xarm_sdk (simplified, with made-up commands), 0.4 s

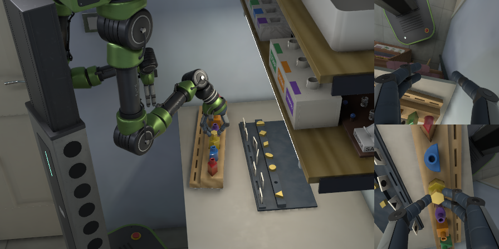R 424 -152 929, -2 0 -100, -76 65 2, 17, tips 0 -17 145, 12 19 147, -12 17 146. L 334 191 939, 0 1 -100, 38 93 0, 60, tips 0 39 145, 12 -38 146, -12 -38 146. Base. Camera -474 -1446 2108, 42 69 -59, 84 -55 -5
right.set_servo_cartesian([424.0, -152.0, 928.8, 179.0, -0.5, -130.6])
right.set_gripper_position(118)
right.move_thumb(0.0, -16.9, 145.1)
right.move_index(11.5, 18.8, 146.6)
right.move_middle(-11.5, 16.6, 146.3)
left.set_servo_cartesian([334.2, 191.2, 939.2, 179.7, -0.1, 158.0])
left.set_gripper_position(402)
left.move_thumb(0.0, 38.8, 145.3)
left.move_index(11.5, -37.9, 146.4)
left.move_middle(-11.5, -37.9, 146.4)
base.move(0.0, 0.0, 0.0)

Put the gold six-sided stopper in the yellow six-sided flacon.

right.set_servo_cartesian([423.8, -152.2, 922.8, 178.9, -0.5, -130.6])
right.set_gripper_position(18)
right.move_thumb(0.0, -10.8, 143.0)
right.move_index(11.5, 11.8, 144.2)
right.move_middle(-11.5, 12.2, 145.2)
left.set_servo_cartesian([334.1, 191.2, 939.3, 179.7, -0.2, 158.0])
left.set_gripper_position(404)
left.move_thumb(0.0, 39.6, 145.1)
left.move_index(11.5, -38.2, 146.5)
left.move_middle(-11.5, -38.2, 146.5)
base.move(-0.1, 0.0, 0.0)
